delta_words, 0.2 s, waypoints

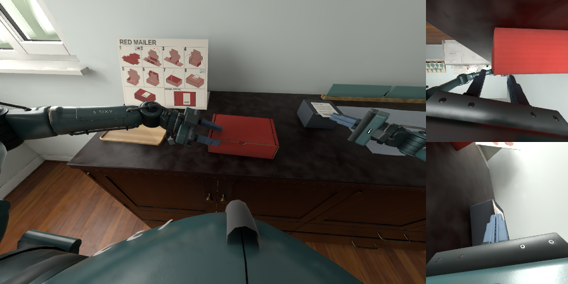R 461 319 443, -61 11 79, 2 -99 16, 0. L 14 317 337, 93 36 -5, 13 -22 97, 46. Base. Head 9 46. Camera 400, 0 72 70, 100 0 0

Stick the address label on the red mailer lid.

R up 2 near 1 tipaway 0 close 1 L right 1 up 31 away 17 tipaway 6 cw 4 tipleft 9 close 11 B500500500 E501500
